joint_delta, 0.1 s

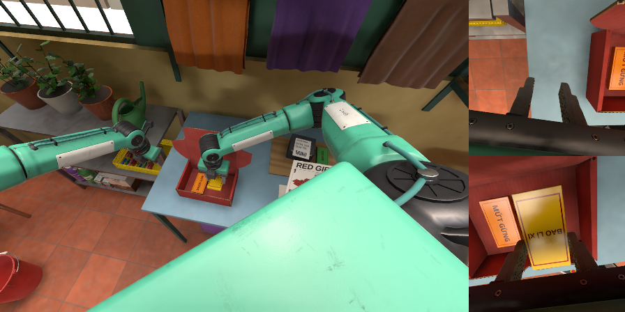R joints 64 40 -97 108 63 -75 115, 480 -158 109, -1 0 -100, -67 -74 1, 56. L joints 84 15 -115 76 87 -53 12, 662 30 144, 13 -12 -98, -79 -61 -3, 35. Torso joints 810. Base. Head -30 54. Camera 120 -37 791, 51 -29 -81, -50 -87 0

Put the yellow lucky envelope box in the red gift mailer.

R496499499495495503501490 L500500500499500500499500 B500500500
